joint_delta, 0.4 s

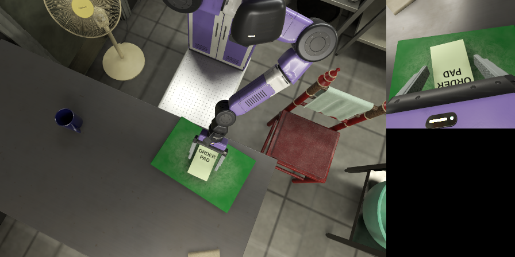R joints -98 85 138 122 -7 -31 105, 673 240 936, 62 0 -78, 0 -100 0, 110. Torso joints 601. Camera 785 236 1928, -22 -9 -97, -41 91 1

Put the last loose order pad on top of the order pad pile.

R472571480579466493500500
